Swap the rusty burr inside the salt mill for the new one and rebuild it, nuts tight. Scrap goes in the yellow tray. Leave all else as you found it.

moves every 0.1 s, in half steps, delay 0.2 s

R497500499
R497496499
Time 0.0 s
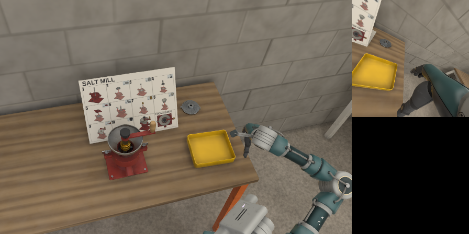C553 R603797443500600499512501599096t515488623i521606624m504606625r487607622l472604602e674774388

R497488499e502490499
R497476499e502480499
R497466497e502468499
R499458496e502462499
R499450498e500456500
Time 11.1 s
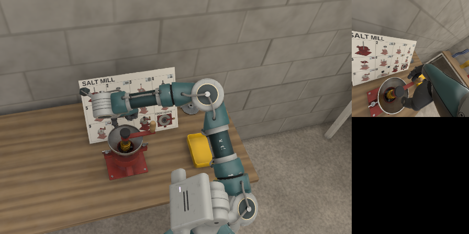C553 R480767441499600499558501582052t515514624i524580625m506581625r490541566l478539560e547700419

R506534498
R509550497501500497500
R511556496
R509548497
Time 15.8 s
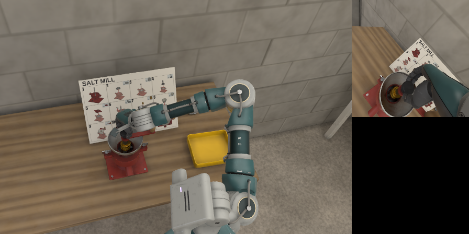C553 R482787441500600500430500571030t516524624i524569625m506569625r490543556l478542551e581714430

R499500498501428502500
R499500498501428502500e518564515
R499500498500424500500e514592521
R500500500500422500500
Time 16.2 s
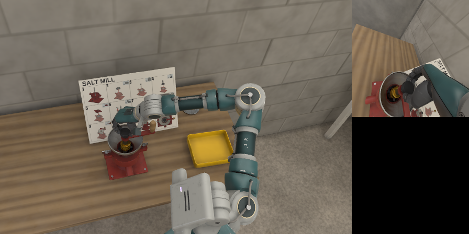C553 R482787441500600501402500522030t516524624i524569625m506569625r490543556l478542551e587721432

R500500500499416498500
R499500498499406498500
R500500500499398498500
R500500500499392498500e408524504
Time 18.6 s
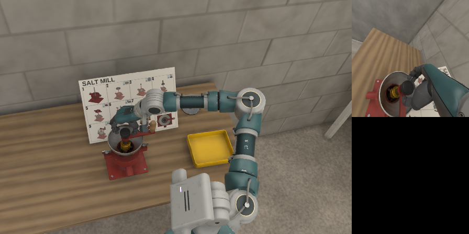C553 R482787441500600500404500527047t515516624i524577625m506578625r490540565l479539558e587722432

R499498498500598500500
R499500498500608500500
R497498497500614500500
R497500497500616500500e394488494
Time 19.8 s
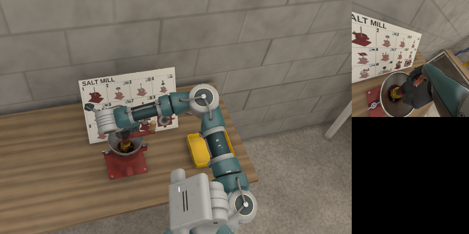C553 R482787442499600501560500580035t516521624i524571625m506571625r490540566l479539559e547718428

Rt501515497i499495499m500493498r500500498l500500499
Rt502526493i498489497m500488496r500500497l501500497
Rt502527491i498487496m499487495
R501498497500492500500t501525493r500500497l501501497
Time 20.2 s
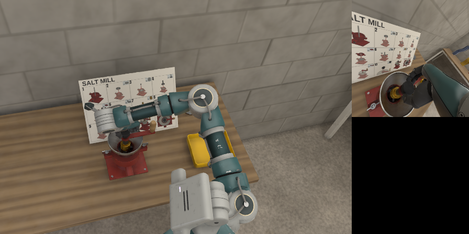C553 R482787441500600501560500580032t516523624i524570625m506570625r490540565l479539559e547718428

R501498497500470500500t501523494i498488497m500488496r500500497l501500497
R501498497500450500500t501522494l500500498
R501498497500440500500t501522494m500489497r500500497l500500498e546492510
R501498497500432500500l500500498
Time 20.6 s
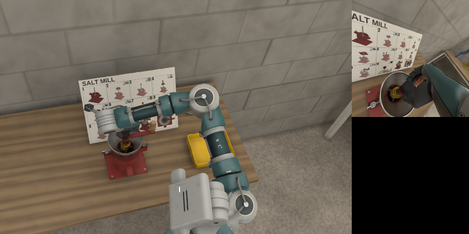C553 R482787441500600500548500588031t516523624i523569625m506569625r490540561l479539555e551718429

R501498497502412499500e576496512
R501500497502394499500t500521494i499489497r500501498l500501498
R501500497500386500500t499521494e606518512
R501498497500386500500m500490497
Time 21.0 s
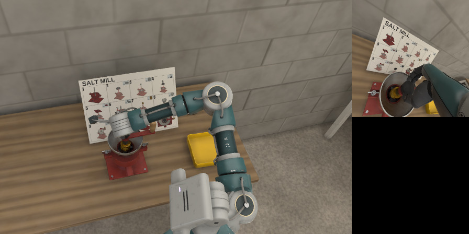C553 R482787441500600500504500600031t517523624i523569625m506569625r490540559l479539553e561717431

R501498497501394502500r499501499l500501499e587522501
R501500497501402502500e566512496
R501500497501412502500
R499498498501420502500t498520495i499489498r500501499l500501500
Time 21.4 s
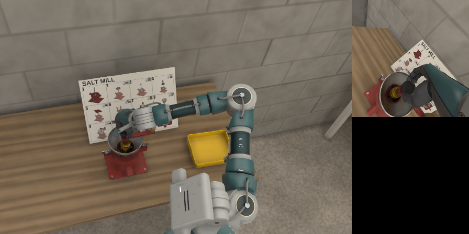C553 R482787441500600500426500567031t517523624i524569625m506569625r490541557l478541551e583721432

R500498500500424500500
R500498500500424500500e510548509
R500500500500422500500
R500500500500420500500
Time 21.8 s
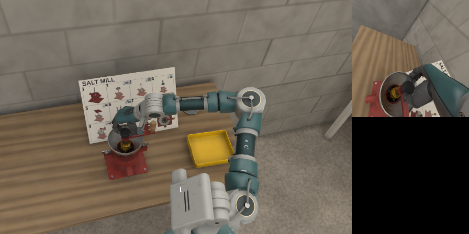C553 R482787441501600500402500522031t516523624i524569626m506569626r490542556l478542551e587724432

R500500500500412500500
R500500500500402500500
R500500500500392500500e414528509
R500500500499388498500
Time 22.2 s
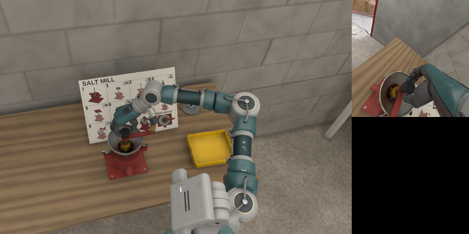C553 R482787441500600501410500457031t516524624i524569626m506569626r490542556l478542551e580736435

R500500500501386497500
R499500498501386497500t498517495i498490497m500490496r500501500e377504488
R499500498499414498500t499508498i499496499m500496498
R499500498499458498500t500499500i501500500m500500501r500499500
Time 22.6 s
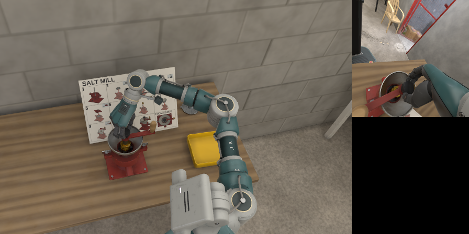C553 R482786441499600501468501405031t516524624i524569626m506570626r490542556l478542551e559739435

R499500498500504500500i500501500m500501500r500499500
R499500498502536499500t499498500i500501500m500502500
R501500497500554500500t499498500i500502500m500502500
R501498497500560500500t500496500i500503500m500503500e560498509
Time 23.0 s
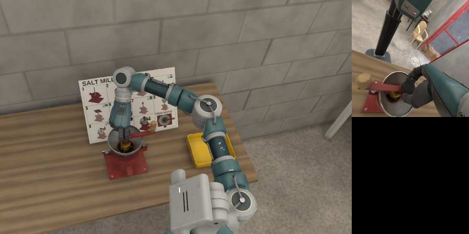C553 R482787441499600500489500401034t517522624i525571626m506571626r490542556l478542551e556739434

R499498498500576500500t500495500i499507500m500506500r500500503l501498502
R499498496500598500500t499496500i499505500m500505499r500499504l500499503e592484502
R501500496499610503500i499502500m501502500r500499507l501498505
R502496495499612503500m501500500e592472491
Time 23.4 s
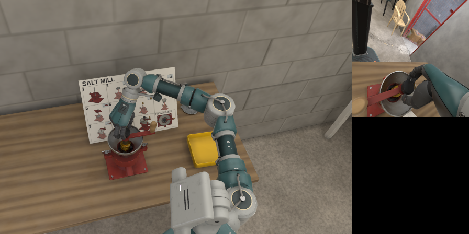C553 R482786442500600501450501413042t516518624i524575626m506575626r490542557l478541552e567738436

R500496494499602503500r500500504l500500502e568458489
R498498494499588503500r500500502l500500502
R497500497501578502500r500500502e523454488
R499498496501576502500l500500502
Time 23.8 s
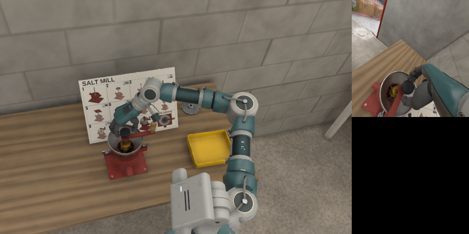C553 R482787441501600500402501480046t515516624i523577626m507578626r490541564l478540556e586730434

R498498494501574502500
R499498496500574500500l500500501e491486499
R499498498500580500500
R499500498500588500500
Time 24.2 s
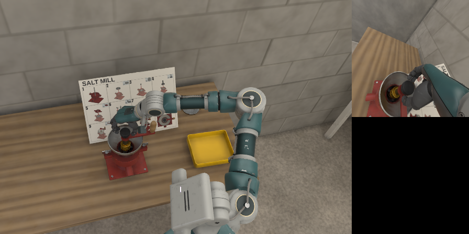C553 R482787441500600501406500533046t515516624i523577626m507578626r490541566l478540559e586722432

R499498496500596500500l501499501
R499498496500604500500e419476499
R499498496500612500500
R499498498500616500500e392480489
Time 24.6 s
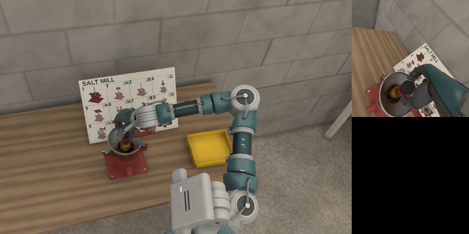C553 R482787441500600500437500578046t515516624i523577626m507578626r490541566l478539559e580721432

R499500498499616498500t500504500i500496500m500496500
R499498498499616498500t500505500i500494500m500494500
R501500496499606498500t500505500i500494500m500494500e412514484
R501500496499568498500t500505500i500494500m500494500
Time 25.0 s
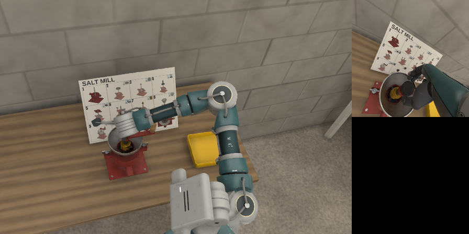C553 R482786442499600501522500597042t515518624i523575626m507576626r490541566l479539560e554718430

R501500496499528498500t500499500i500494500m500494500
Rt500499500i500494500m500499500
Rt501506499i500497499m499497498
R500500494t501516497i499496498m499494497r500500498l500500498
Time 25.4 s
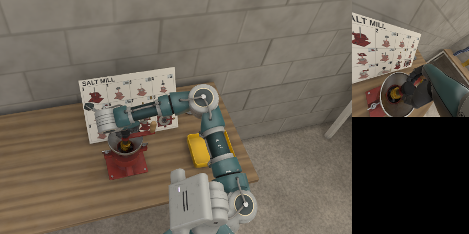C553 R482786442499600501559499580034t515520625i524569626m507570626r490541566l479539560e548719428

Rt502523494i499492497m499491496r500500497
R501498496500496500500t501515497i499493498m500493498l501500497
R501498496500476500500r500500497l501501497
R501498496500454500500i499492498r500500497
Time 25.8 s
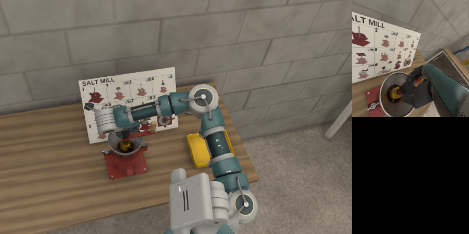C553 R482787442500600501559500581031t515523624i524569625m506570625r490540564l479539558e548719428

R501498497500442500500t499514497m500492498r500500497l500500498
R501498497500434500500t499516496i499491498r500500497l500500498e552492509
R499498496500414500500t498518495i498490497m500491497l500500498
R499498496502396499500t498520495i498489497r500501497l500501498e591502513
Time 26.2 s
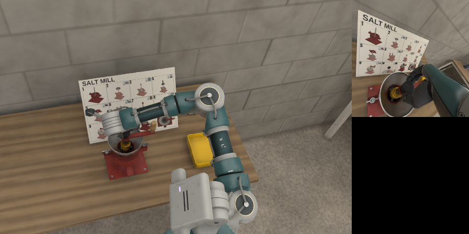C553 R482787442500600500530500595031t517522624i524569625m506569625r490540560l479539555e556717430

R501498497502386499500t499519495l500501498
R501498497502386499500m500490497e604520506
R501498497500392500500r499501499l500501499
R501498497501400502500e573516498
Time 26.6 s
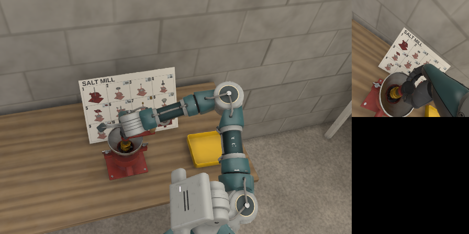C553 R482787441500600500468500595031t516523624i524569625m506570625r490541558l479540552e570718432

R501498497501410502500
R501498497501418502500t499519495r500501499l500501499
R502498499500422500500
R500498500500422500500
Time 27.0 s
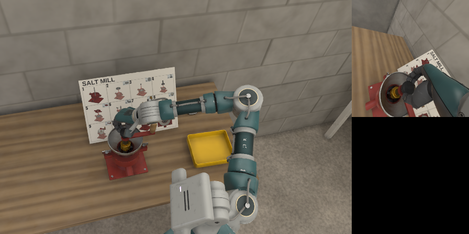C553 R482787441501600501413500550031t516523624i524569625m506570626r490542557l478541551e585721432

R500498500500422500500e498558511
R500498500500420500500
R501500502500412500500
R501500502500402500500e440532510
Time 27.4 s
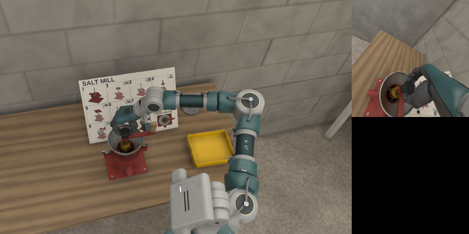C553 R482786441500600501401501489031t516523624i524569625m506570626r490543556l478542551e586732434

R501500502500394500500
R500500500499388498500
R500500500499386498500t498519495r500501500e387514497
R500500500499384498500t498518496i498490498m500490497
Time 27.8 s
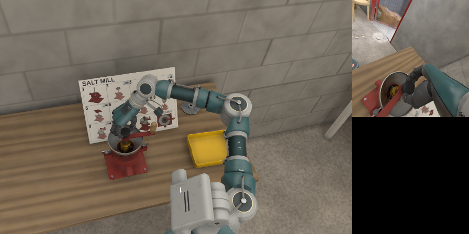C553 R482786441500600501431500427031t516523624i524569625m506570626r490543556l478542551e571738436

R499498498499412498500t499508498i499495499m500495498
R499498498501454497500t501500500i500499500m500499500r500499500
R499500498502500499500t500499500i500501500m500501500
R499500498502534499500t500499500i500501500m500502500e529498505
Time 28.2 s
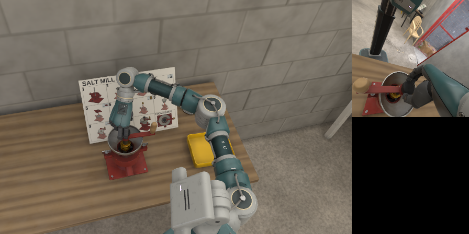C553 R482786441499600500493500400032t516523624i524569625m506570626r490543556l478542551e554739434

R499500498500554500500t499498500i500502500m500502500
R499498498500560500500t500497500i500503500m500503500
R499498498500574500500t499495500i500506500m500506500r500499502l500499501e574496506
R501498497500594500500i499506499m500504499r500498506l501498505
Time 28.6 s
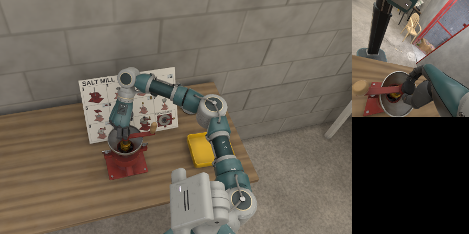C553 R482786441500600501469501405037t516521624i524572626m506573626r490542556l478542551e562739435

R503498497499608503500i499503499r500500505l500498504e601484499
R501496496499612504500r500499503l501498506
R498498494499604503500i500499500r500500502e566454488
R496498495499590503500r500500502l501500504
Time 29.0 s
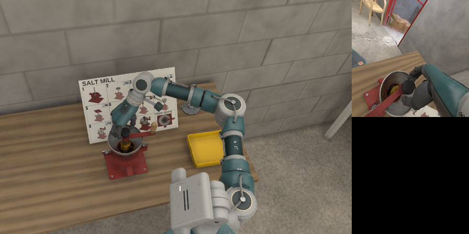C553 R482787442501600501416501445046t515516624i523578625m506577625r490541561l478540555e581735435

R499498496501580502500r500500502l500500502
R501498496501576502500r500500502
R501498496500576500500r500500502
R498498494500576500500r500500502
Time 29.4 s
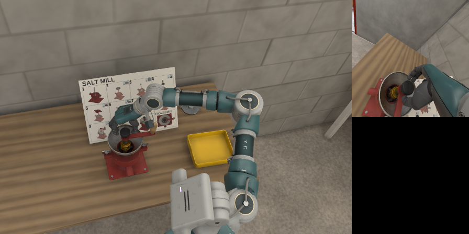C553 R482786442500600501400500506046t515516624i523577625m506577625r490541564l479539559e588726432

R499500496500580500500e477488502
R499500498500588500500
R499500498500596500500
R497498497500606500500e417478499
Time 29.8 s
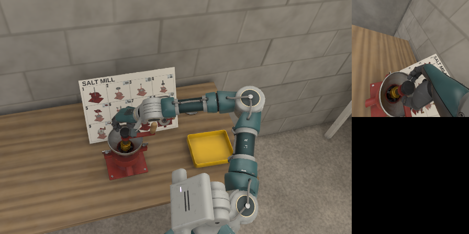C553 R482786441500600500415500552046t515516624i524577625m506577625r490541566l479539559e585722432

R497498497500612500500
R499498498500616500500e393486491
R501500497500616500500t500503500i500498500m500497500
R501500496499616498500t500505500i500496500m500496500e397502483
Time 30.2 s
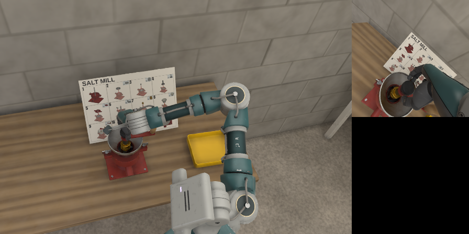C553 R482786441499600500471500596046t515516624i524577625m506577625r490541566l479539559e570718432

R501500496499606498500m500496500
R501498496499568498500t500504500i500496500m500496500
R501500496497530499500t500504500i500496500m500496500
Rt500504500m500496500
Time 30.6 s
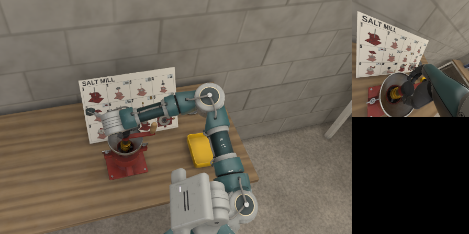C553 R481786442499600501555499584038t515520624i523573625m506573625r490541566l479539559e548719429

Rt500499500i500497500m500496500
R501500496i500497500m500501500
Rt500505499i500500501m500499499
R501500496500494500500t501514497i500497499m500495498r500500498l500500498
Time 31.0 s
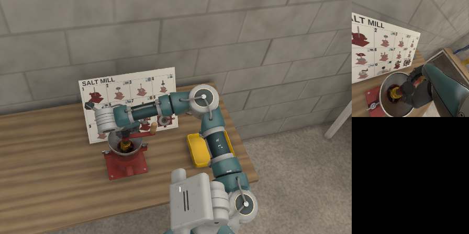C553 R482786442499600500560500580035t515520625i524570625m506570625r490541566l479539559e548719429

R499500496502474499500t501520496i499493498m500491498r500500497l501500497
R499498498502452499500t501517496i499492498e529490505
R501498497500442500500t500517496i499491498r500500497l501501497
R501500497500436500500m500491497r500500497
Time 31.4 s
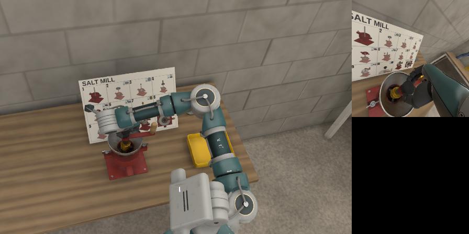C553 R482786441500600501545499589031t516523624i524570625m506570625r490541563l479539557e551718429

R499500498500416500500t500518496l500500498e570498512
R499498498500396500500t500519495i499491498m500491497r500500497l500500498
R501498497500386500500l500500498e603512511
R501500496502386499500r500501497l500501498
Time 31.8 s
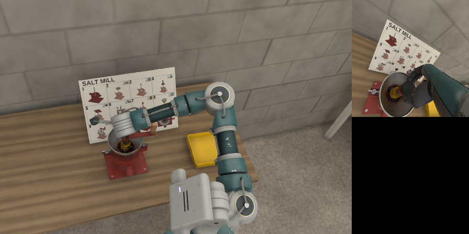C553 R482786441500600500498500600031t516523624i524569625m506569625r490540560l479540554e560717431

R499500496503394501500
R499498498501400502500e571514497
R499498498501410502500r499501499l500501499
R499498498501418502500
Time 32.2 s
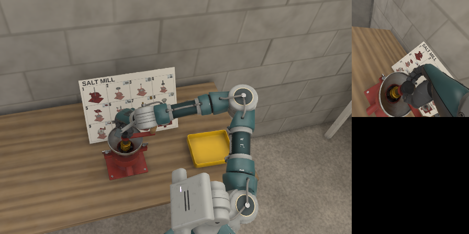C553 R482786441501600501422500563031t516523624i524569625m506570625r491541557l479540552e583721432

R499498498498422501500
R499498498500422500500r500501499e505544509
R499500498500422500500
R499500498500420500500
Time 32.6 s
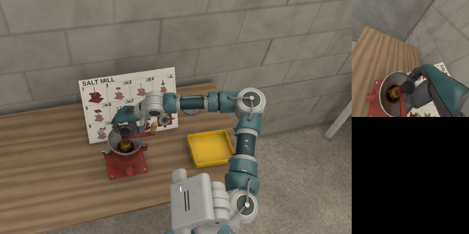C553 R482786441500600500400500510031t516523624i524569625m506569625r490542557l478541551e587727433

R499500498500412500500
R499500498500404500500
R499500498499394498500
R499500498501388497500e399522503
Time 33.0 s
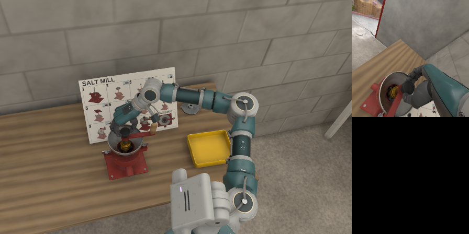C553 R482786441500600501409500458031t516523624i524570625m506570625r490543556l478541551e584734434

R499500498501384497500t498518495
R501500497501384497500t498517496e377500488
R501500497499412498500t499508498i499495499m500495498
R501498497499454498500t501500500i500500501m500499500
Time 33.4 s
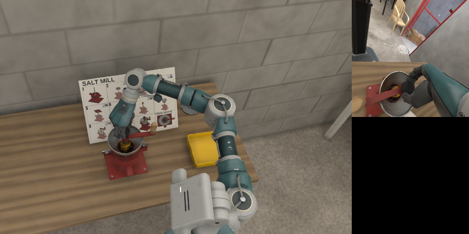C553 R482786441499600501466500406031t516524624i524570625m506570625r490543556l478541551e565739435

R501500497501500497500t500499500i500501500m500501500
R501500497501534497500t500498500i500501500m500502500
R501500497501554497500t500498500i500502499m500502500
R501500497500560500500t500497500i500503500m500503500e558496507
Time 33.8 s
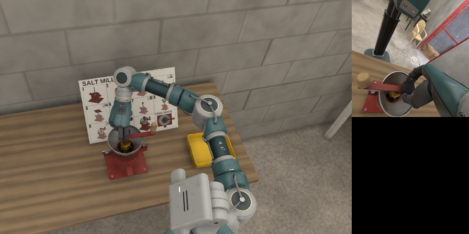C553 R482786441499600500489500401035t517522624i524572626m506572625r490543556l478541551e554739434

R499498496500574500500t499495500i500506500m500505500r500498503l500499503
R501498496500594500500i499504500r500498506
R501496496501608502500m500502500r500498506l501497504
R501498496499612503500t499499500r500500502l501499505e593474493
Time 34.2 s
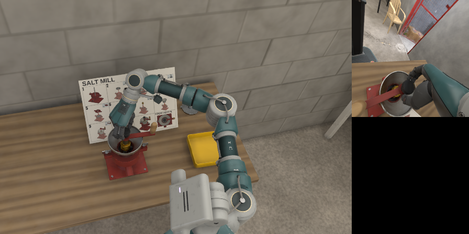C553 R482786442501600501444501417043t516518624i524576625m506576625r490541558l478541553e566738435

R499496496499602504500r500500502e570454488
R498498494501588502500r500500502
R498500494501580502500l500500502
R499498496501578502500r500500502e513456489
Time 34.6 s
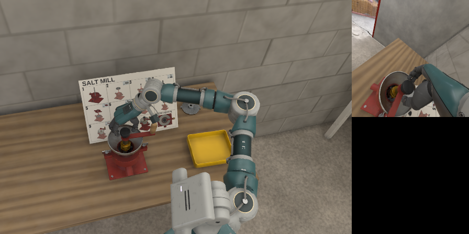C553 R482786441501600500401501485046t515516624i523577625m506577625r490540563l479539558e586730434

R501498496499576503500r500500502
R501498496498576501500r500500502e490482497
R499500496500582500500
R497498499500590500500
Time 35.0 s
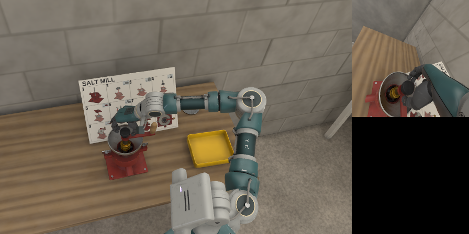C553 R482786441500600500408500539046t515516624i523577625m506577625r490540566l479539559e587723432

R497498497500596500500
R499498496500604500500
R499500498500612500500e401480496
R499498498499616498500
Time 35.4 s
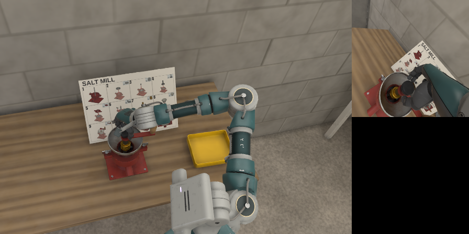C553 R482786441499600500453500588046t515516624i523577625m506577625r490540566l479539560e575720432

R499498498499616498500t500503500i500497500m500496500e389492486
R501500496499616498500t500505500i500495500m500495500
R501500496499606498500m500495500e410500478
R500500494499568498500t500504500i500495500m500495500e440490481
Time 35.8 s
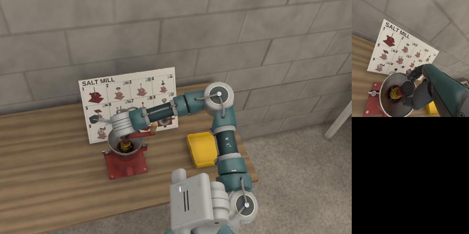C553 R482786442499600501532500595041t515518624i523575625m506574625r490540566l479539560e554718430

R501498496499528498500t500504500i500495500m500495500
Ri500495500m500499500
Rt499500500i501500500m500498499
Rt500508498i500498499m500496498r500500499l500500499
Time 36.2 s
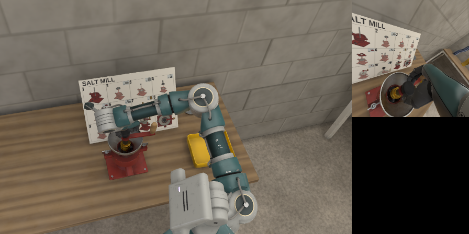C553 R482786442499600501559500580034t515521625i524570625m507571626r490540566l479539560e547717428

Rt501516496i499494498m500492497r500500497l501500497
R501500496500496500500t501518496i499492498m499491497
R501498496500474500500i499492498r500500497l501501497e515492501
R501498496500452500500t500517496r500500497l501500498
R501498497500442500500l500500498
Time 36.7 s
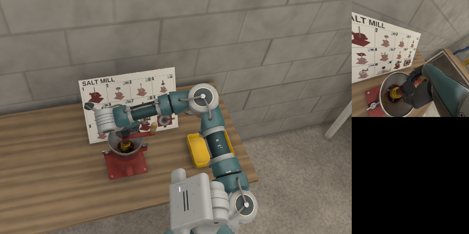C553 R482786441500600500557500582031t516523624i524569625m506570625r490540563l479539557e548716428

R501498497500436500500t500518495i499491498m500491497r500500497l500500498
R501498497502416499500t500519495m500490497l500500498e570496512
R501498497502396499500r500501497l500501498
R501498497500386500500t499519495l500501498e604512513
